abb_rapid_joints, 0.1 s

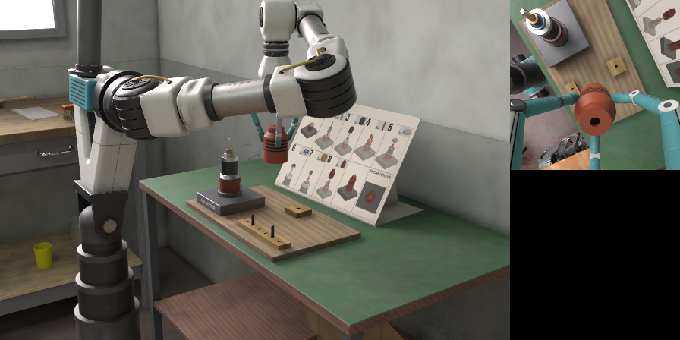R joints 110 56 -80 117 -72 106 -57, 397 -184 1054, 0 0 -100, 53 -85 0, 54, tips 0 -33 199, 29 17 199, -29 17 199. Torso joints 286. Camera -433 -1378 1424, 52 80 -30, 84 -54 0
MoveAbsJ [110.4,55.6,-80.3,117.2,-72.1,105.5,-57.3], vmax, fine, tool0;
g_MoveTo 53.6;
Set_thumb [0.0,-32.9,198.6];
Set_index [28.5,17.0,199.0];
Set_middle [-28.8,17.0,198.9];
Set_torso [286.3];

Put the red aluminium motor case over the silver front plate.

MoveAbsJ [112.4,47.0,-79.5,115.6,-69.0,105.2,-83.6], vmax, fine, tool0;
g_MoveTo 38.8;
Set_thumb [0.0,-16.7,195.0];
Set_index [8.9,5.2,193.2];
Set_middle [-8.6,4.2,192.9];
Set_torso [287.4];
